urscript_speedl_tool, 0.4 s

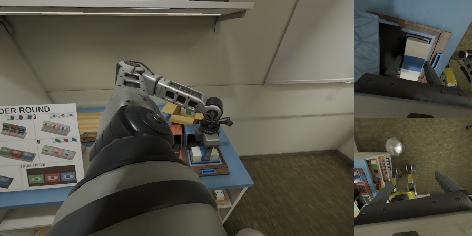R 352 46 -204, 0 100 0, 31 0 -95, 110. L 117 420 349, 0 100 0, 8 0 -100, 58. Base. Head 72 35. Camera 474, 0 58 81, 100 0 0

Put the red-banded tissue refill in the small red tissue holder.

speedl(in_tool([0.000, 0.000, 0.000, 0.00, 0.00, 0.00]), a=5) # right
rq_move(0) # right
speedl(in_tool([-0.016, -0.033, -0.191, -0.07, 0.00, 0.13]), a=5) # left
rq_move(121) # left
set_base([0.000, 0.000, 0.000])
set_head([0.00, 0.00])
